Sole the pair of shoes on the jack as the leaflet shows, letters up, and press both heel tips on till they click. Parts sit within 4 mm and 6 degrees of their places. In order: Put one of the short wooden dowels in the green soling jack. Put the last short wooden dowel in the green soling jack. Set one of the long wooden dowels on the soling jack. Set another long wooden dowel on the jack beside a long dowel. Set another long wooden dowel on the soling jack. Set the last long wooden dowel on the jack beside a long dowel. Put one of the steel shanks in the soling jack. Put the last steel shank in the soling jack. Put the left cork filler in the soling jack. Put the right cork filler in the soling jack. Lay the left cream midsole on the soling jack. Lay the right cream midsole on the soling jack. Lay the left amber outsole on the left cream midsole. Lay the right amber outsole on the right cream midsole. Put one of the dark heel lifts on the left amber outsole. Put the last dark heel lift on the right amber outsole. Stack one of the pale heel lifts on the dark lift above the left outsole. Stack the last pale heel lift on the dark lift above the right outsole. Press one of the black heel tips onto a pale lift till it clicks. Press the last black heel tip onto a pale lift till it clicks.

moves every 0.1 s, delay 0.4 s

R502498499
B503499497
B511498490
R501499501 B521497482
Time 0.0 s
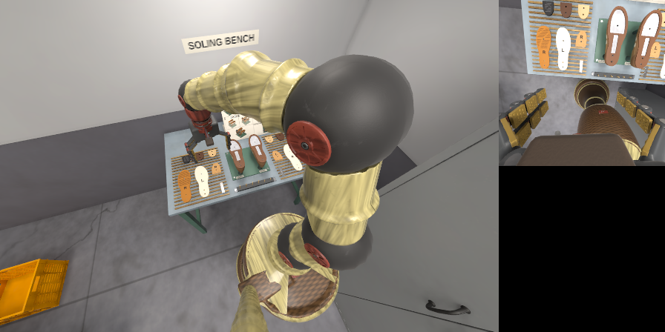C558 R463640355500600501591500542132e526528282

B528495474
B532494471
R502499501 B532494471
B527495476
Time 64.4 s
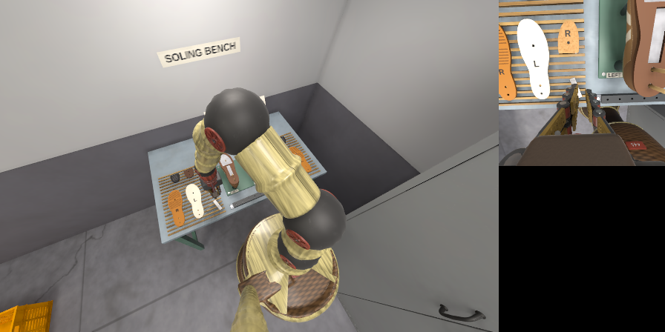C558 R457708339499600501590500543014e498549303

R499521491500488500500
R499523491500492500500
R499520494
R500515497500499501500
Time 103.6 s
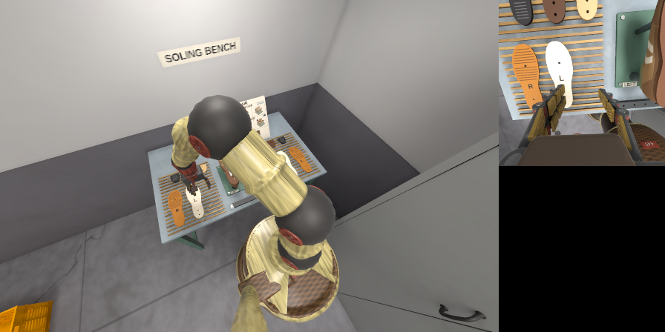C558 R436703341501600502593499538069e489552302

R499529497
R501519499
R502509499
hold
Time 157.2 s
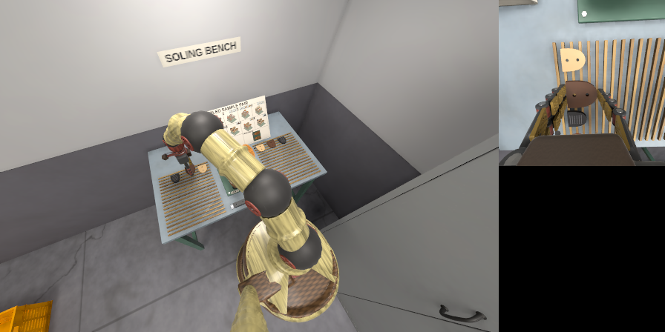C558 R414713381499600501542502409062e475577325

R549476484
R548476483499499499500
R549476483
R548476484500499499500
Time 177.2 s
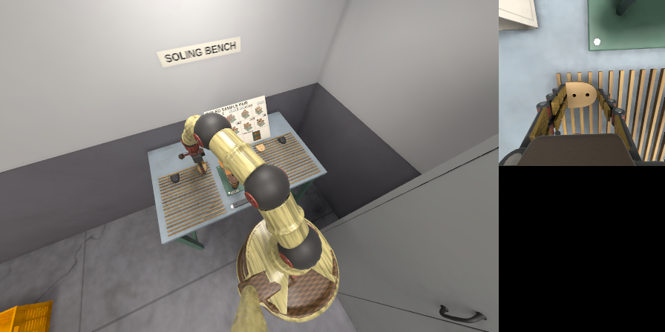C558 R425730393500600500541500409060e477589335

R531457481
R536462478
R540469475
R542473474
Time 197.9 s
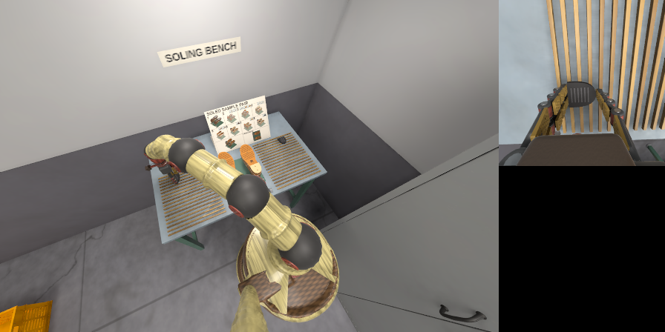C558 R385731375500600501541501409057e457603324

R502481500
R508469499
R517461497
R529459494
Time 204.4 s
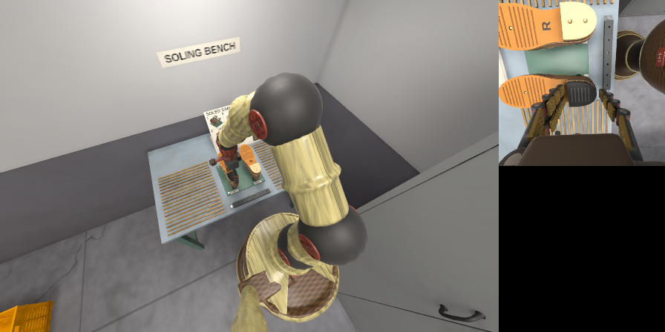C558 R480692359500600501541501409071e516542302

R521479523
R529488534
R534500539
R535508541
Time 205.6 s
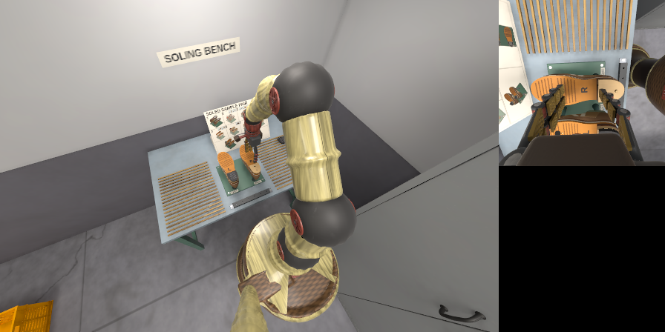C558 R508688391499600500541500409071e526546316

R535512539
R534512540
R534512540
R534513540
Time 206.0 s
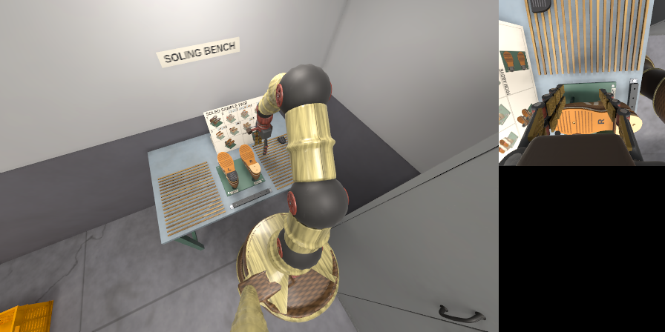C558 R522694408499600500541500409071e531553329

R534512539
R533512539
R533513539
R532516538
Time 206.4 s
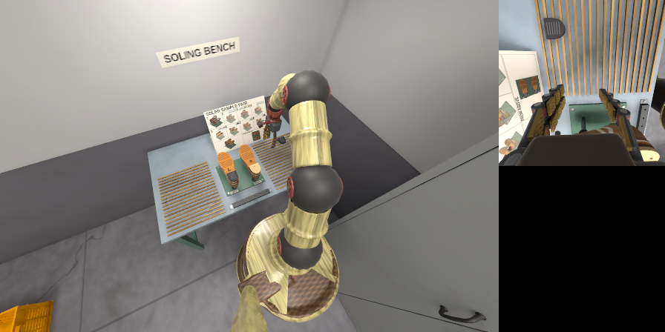C558 R536699424499600500541500409071e537563341

R530522536
R527529533
R521535525
R514536516
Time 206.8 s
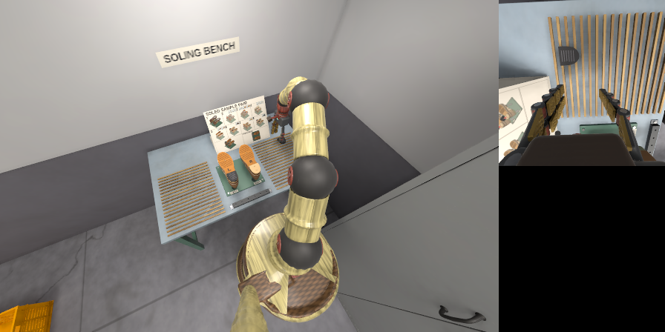C558 R550705441500600500541500409071e544575353

R507531508
R502523502
R499513500
R499505498501500500500
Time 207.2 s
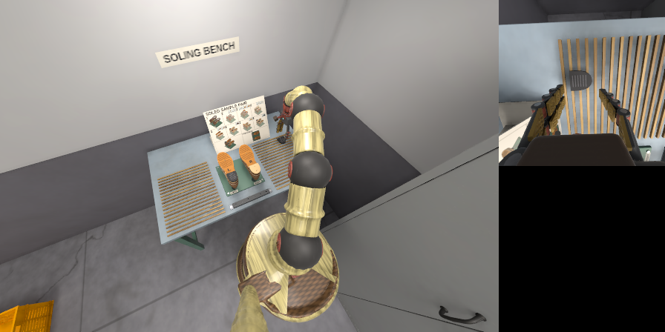C558 R561718453500600499541499409071e550593363

R499500499
hold
hold
hold
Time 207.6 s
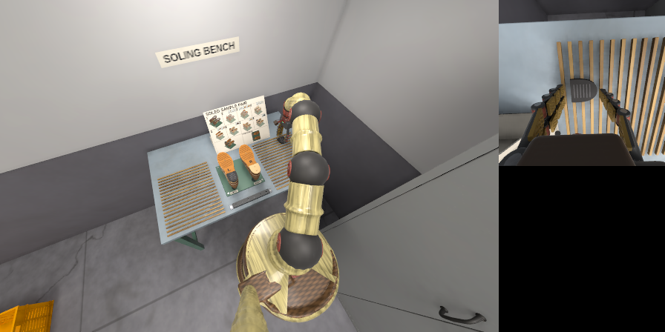C558 R562727455500600500541500409071e551602366

hold
hold
R499497497
hold
R499497497
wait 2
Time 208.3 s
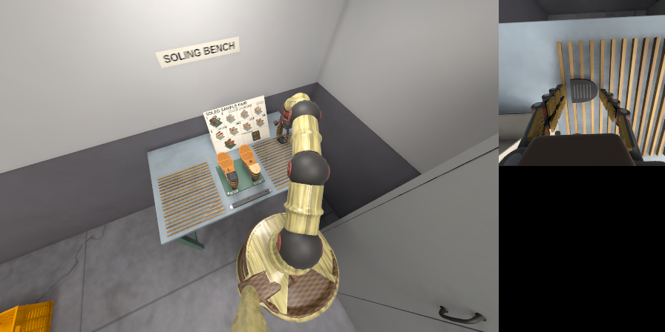C558 R562728455500600500541500409071e551602366

R499498499
R500500498
R502503497
R504507496
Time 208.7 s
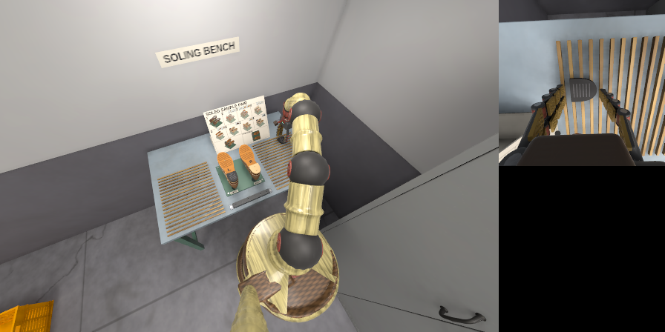C558 R562727455500600500541500409071e551601366

R503508497
R501506498
R499502499
hold
hold
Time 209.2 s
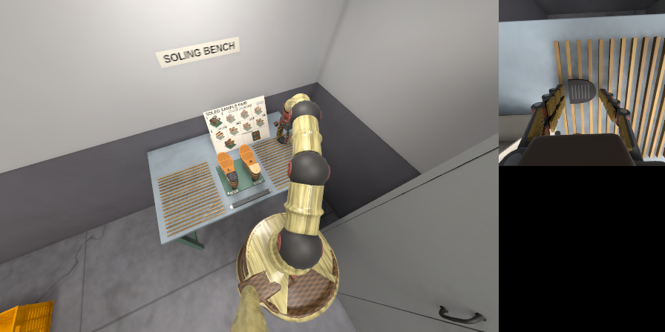C558 R563729454500600500541500409071e551602366

hold
R500498498500500500478
hold
hold
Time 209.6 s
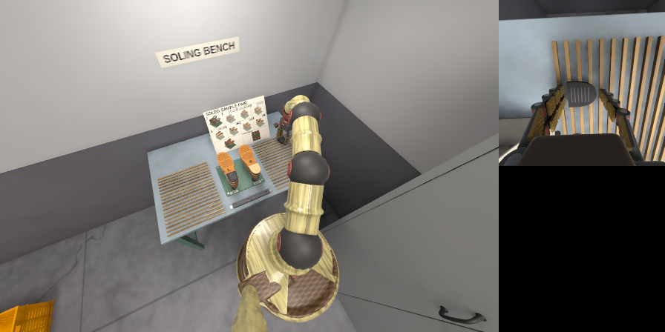C558 R563732454500600500541500409071e552604367

hold
hold
hold
hold
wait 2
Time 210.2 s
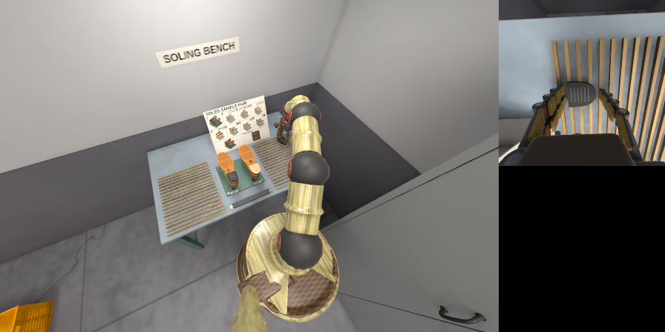C558 R563732454500600500541500409066e552604367

hold
R500494499501500499492
R500487499
R497476496500500500500
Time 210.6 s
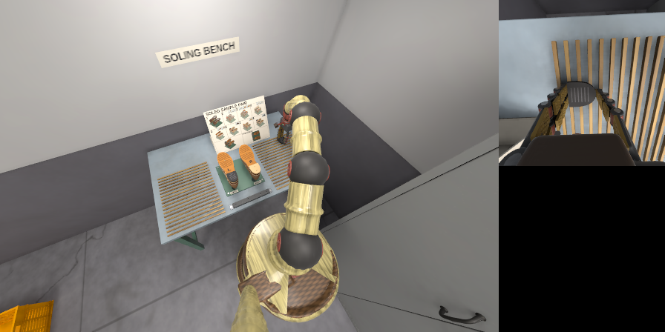C558 R563732454500600500541500409057e552604367

R494465490
R489459481
R483460471
R477465462
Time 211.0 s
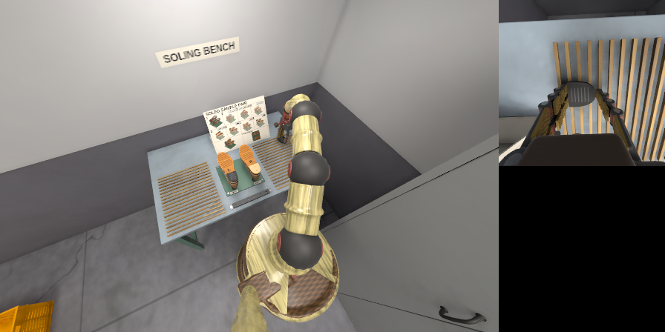C558 R563729454501600501541501409056e551602366

R473471457
R472475455
R472478454
R472479454
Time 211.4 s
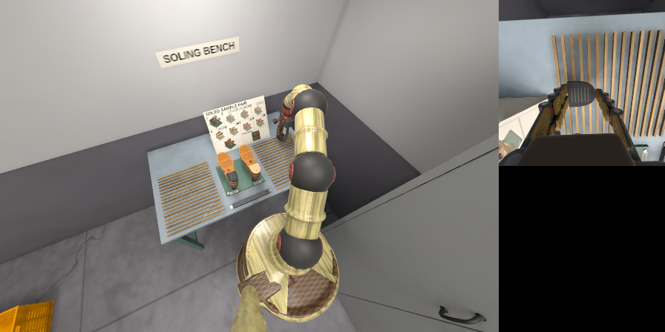C558 R558714446500600502541501409056e549587359

R472479454
R471479453
R471479453
R472479453
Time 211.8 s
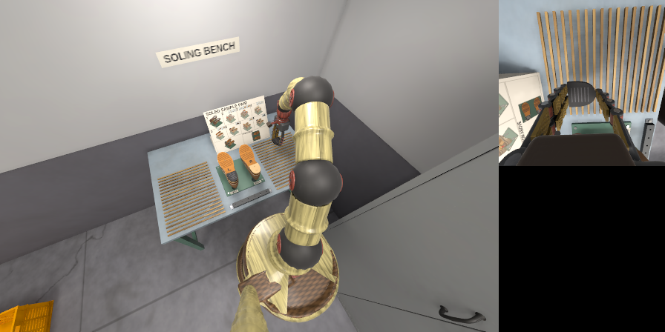C558 R547704428501600502541501409056e543569347

R472478454499500500500
R472479454
R472479454
R472480454
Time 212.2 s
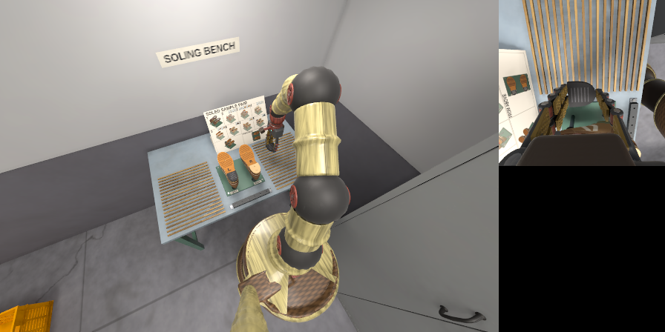C558 R535696409500600502541501409056e538556333

R471483453
R473490455
R477502461
R483511472
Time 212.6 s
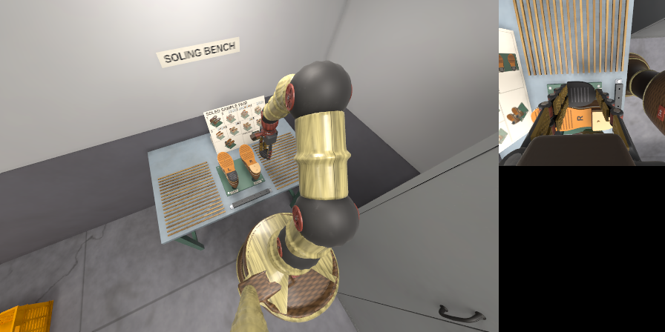C558 R524688391501600502541501409056e533546317

R491516485
R497513495
hold
hold
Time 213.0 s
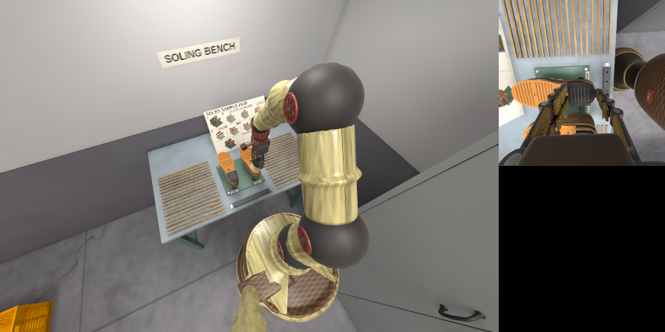C558 R513686374501600502541501409056e530540305

hold
R501498498
hold
hold
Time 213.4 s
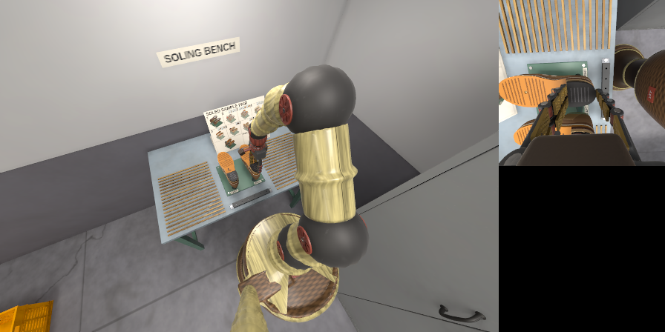C558 R512691372500600501541500409057e529542305

hold
hold
R502499500
hold
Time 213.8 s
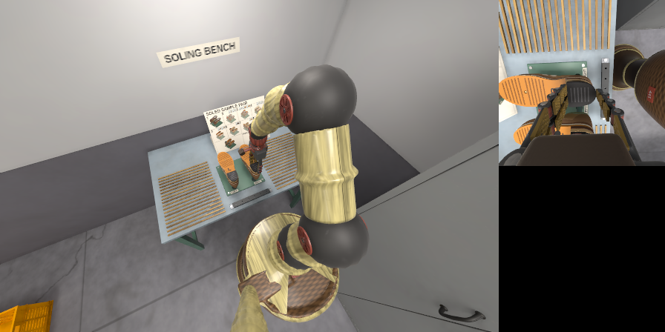C558 R512690372500600501541501409058e529541305

hold
R501499500
hold
hold
R499501500
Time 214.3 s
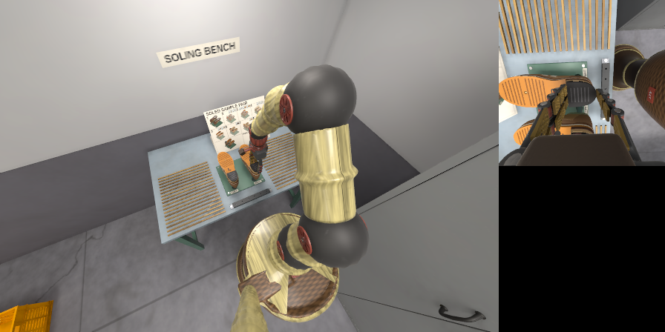C558 R512691372500600501541501409058e529542306

R498503501499500500500
R498505501
R500506500
R501507499
R501511499
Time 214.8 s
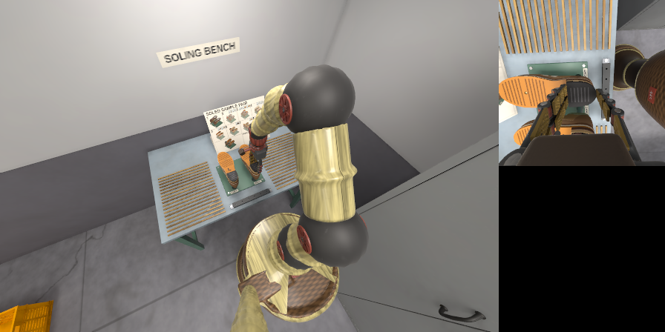C558 R511691372500600501541500409058e529542306

hold
R501511500
hold
hold
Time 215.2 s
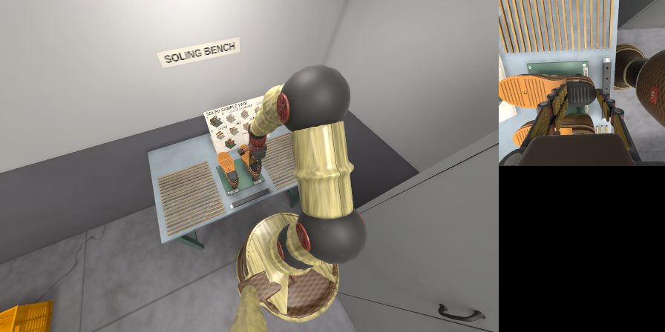C558 R511692373500600500541500409058e528543309

R501502500
R501497499
R501496499
hold
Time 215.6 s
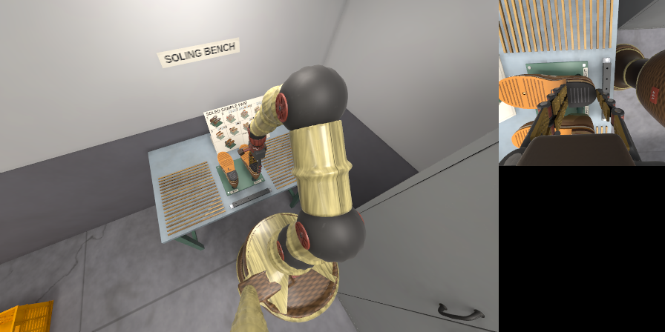C558 R511693374500600500541500409059e527543311

hold
R501496499500500500518
hold
hold
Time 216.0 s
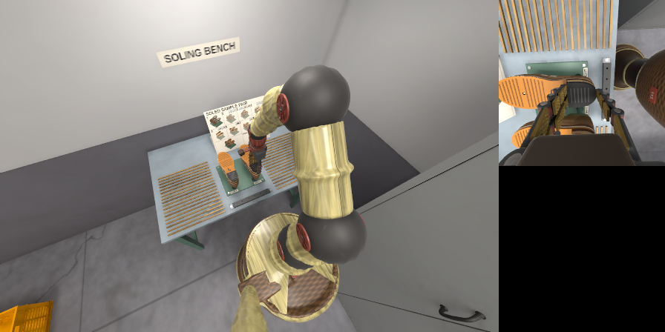C558 R511693372500600500541500409058e528543308

hold
hold
hold
hold
hold
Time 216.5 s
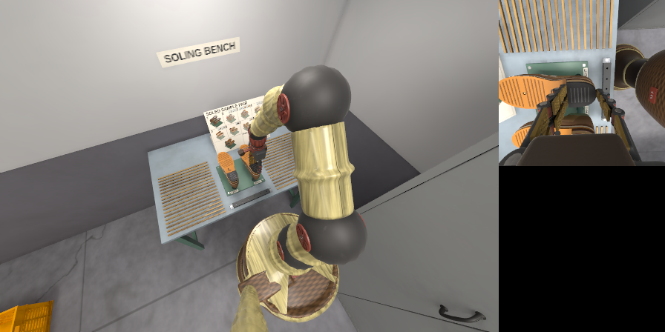C558 R511692372500600500541500409062e528543307

R501495499
R501487499
R501478499
R500469500
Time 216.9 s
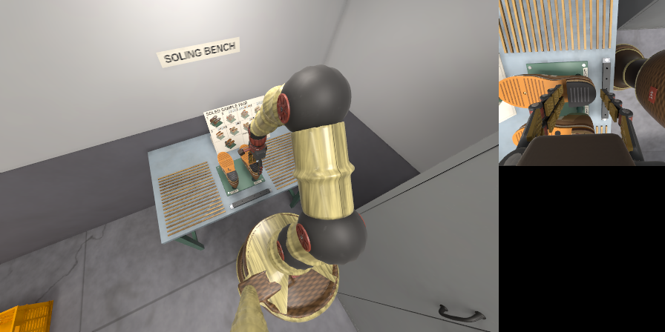C558 R511692372500600500541500409076e528543307

R500463500
R500459500
R501460499
R501463499
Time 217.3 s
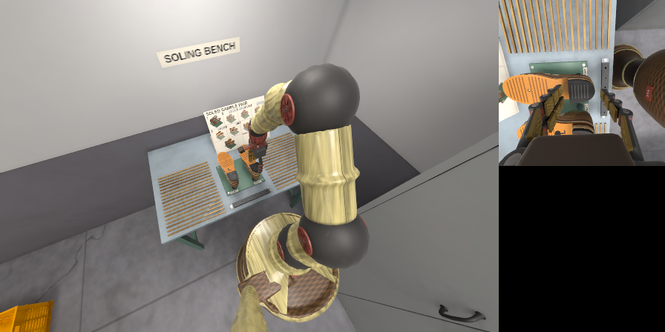C558 R511686372500600500541500409076e529541304

R501469500
R500477500
R501487500
R501494500
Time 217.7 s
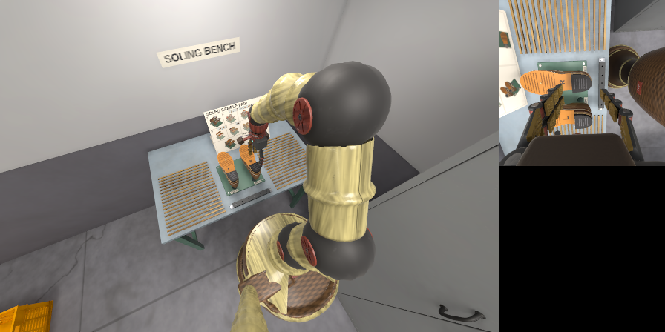C558 R511670372500600500541500409076e532535295

hold
hold
hold
hold
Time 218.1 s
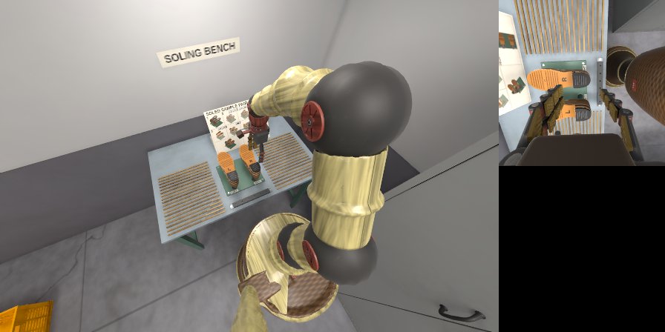C558 R511662373500600500541500409076e533533290

hold
hold
hold
hold
